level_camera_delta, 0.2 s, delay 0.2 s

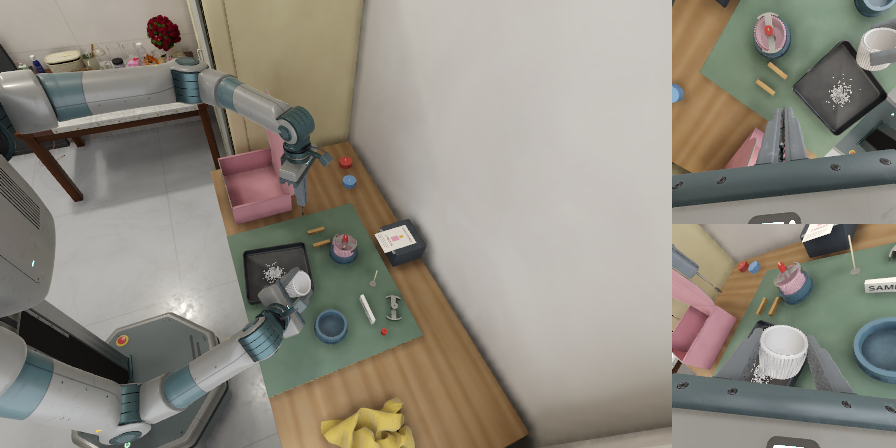R -44 877 449, 27 55 79, 52 61 -60, 65. L -51 772 662, 5 100 -2, -37 0 -93, 3. Base. Camera 989, 5 80 60, 100 -6 0

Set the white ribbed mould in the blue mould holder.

R543502460487508463491 L500500500500500500497 B500500500
